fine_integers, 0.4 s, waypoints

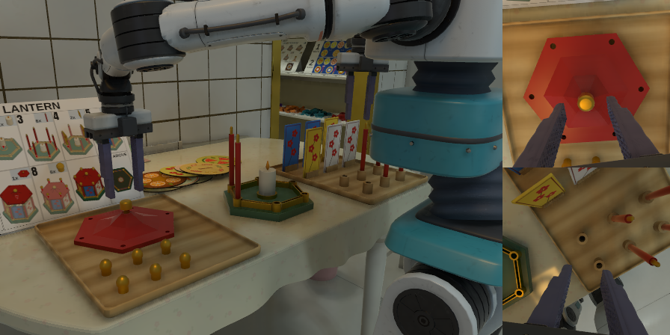R 358 -249 221, 1 0 -100, -71 -71 -1, 40. L 561 353 102, 0 0 -100, 0 -100 0, 56. Base. Camera -203 745 391, 67 -69 -28, -71 -70 1
35784,-24874,22106,-28961,11964,-134,3991,56100,35328,10173,-31399,-42,60,5579,0,0,0

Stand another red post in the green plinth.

29867,-33857,20941,-29043,12009,-59,4051,56109,35329,10189,-31387,-43,49,5579,-2,-1,1
